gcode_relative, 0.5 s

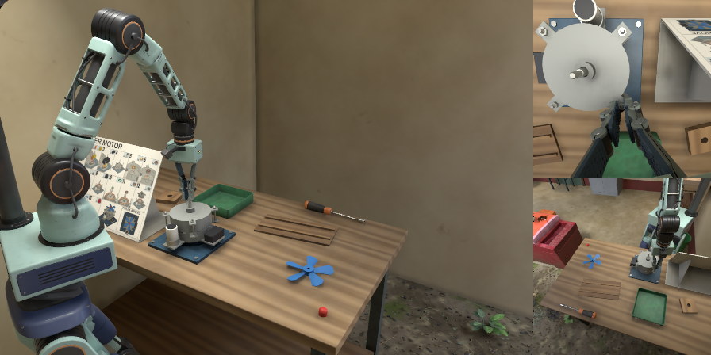R 416 170 132, 0 0 -100, -63 77 0, 9. Base. Camera -111 -1040 742, 52 76 -39, 82 -57 0

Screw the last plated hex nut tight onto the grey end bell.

G91 G1 X0.3 Y0.8 Z-0.1 A0.1 B-0.3 C-60.2 S7.2
